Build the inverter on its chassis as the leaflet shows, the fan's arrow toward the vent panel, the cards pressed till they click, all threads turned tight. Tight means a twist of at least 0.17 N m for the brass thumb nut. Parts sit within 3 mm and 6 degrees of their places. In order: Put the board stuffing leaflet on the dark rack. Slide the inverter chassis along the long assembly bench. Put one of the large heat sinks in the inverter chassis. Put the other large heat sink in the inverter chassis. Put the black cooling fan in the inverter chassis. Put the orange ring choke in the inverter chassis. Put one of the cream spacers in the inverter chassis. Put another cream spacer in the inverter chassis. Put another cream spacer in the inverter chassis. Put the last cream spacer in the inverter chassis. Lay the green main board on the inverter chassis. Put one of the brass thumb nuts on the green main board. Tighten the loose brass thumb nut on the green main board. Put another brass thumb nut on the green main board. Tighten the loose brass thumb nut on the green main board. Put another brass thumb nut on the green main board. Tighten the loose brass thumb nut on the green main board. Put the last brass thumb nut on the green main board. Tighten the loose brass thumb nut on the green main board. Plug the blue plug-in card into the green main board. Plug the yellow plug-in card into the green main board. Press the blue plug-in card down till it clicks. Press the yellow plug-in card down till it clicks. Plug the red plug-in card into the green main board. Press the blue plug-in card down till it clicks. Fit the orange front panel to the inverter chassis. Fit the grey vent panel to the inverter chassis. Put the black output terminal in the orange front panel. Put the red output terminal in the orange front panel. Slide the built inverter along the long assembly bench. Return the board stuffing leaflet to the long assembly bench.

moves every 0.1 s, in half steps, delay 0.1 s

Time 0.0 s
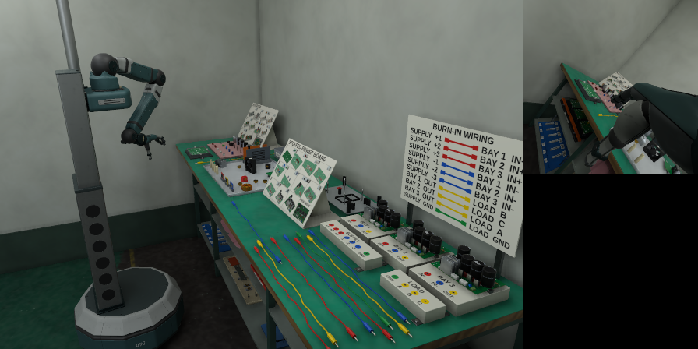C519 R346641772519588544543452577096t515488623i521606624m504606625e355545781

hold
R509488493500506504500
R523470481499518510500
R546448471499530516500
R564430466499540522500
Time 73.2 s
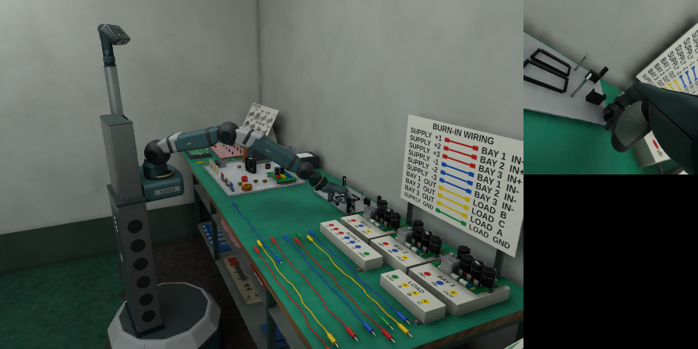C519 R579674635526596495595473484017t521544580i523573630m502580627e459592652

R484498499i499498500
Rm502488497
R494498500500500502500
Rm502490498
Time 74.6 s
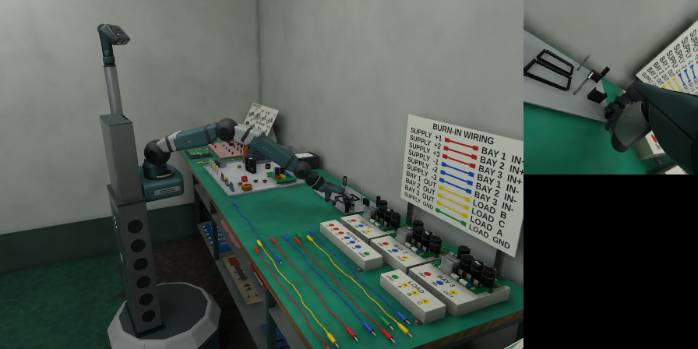C519 R576674636525597496595474484029t521544580i521578629m504600626e458589652

Ri497512498m498493500
Ri502512499m499494501
Ri508511499
Ri513511498
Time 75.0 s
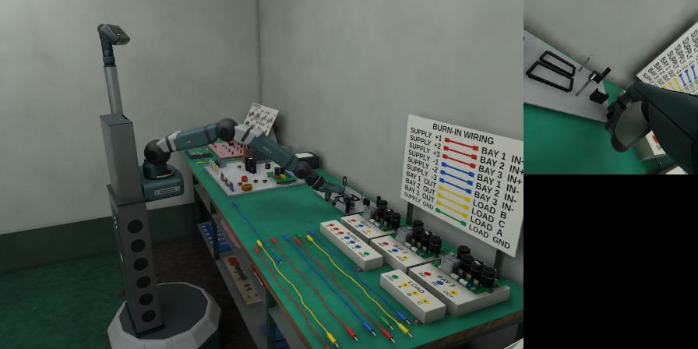C519 R576674636525597496595474484031t521544580i518584629m503597625e458589652

Ri514510497
Ri505510497
Ri496510497m501500500
R500496498i491509498
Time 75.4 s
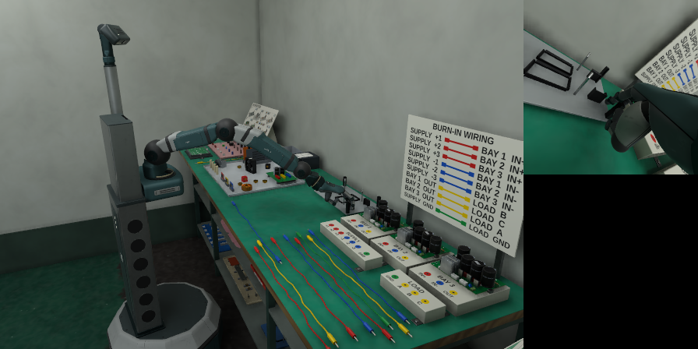C519 R576674635525597496595474483035t521544580i531594627m503595626e458589652

R500472500i493507498m501501499
R500446504
R497426520500496502500i498504498
R493426544500494504500i499503499
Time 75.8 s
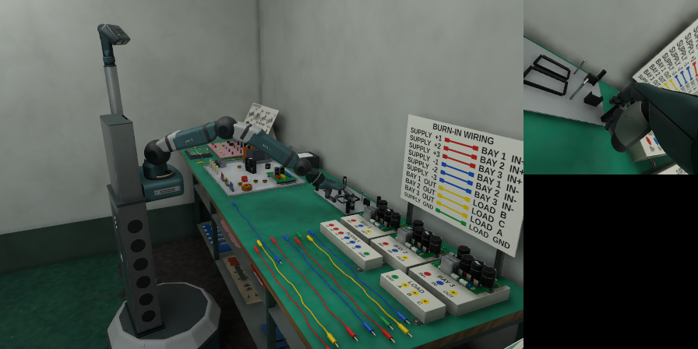C519 R577668635526597496595474483039t521544580i522601626m504596625e457585652

R493448576502490506500
R489478600501486508500
R489502609501484510500i500501499
R489510608501484510500
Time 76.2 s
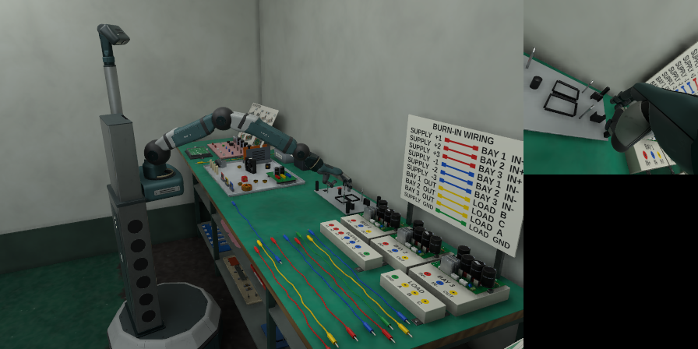C519 R575658649522598498597478490040t521544580i521603625m504596625e454577658

R490536586501488508500
R494556556500492506500i500504499
R498556532
R499538516500498502500
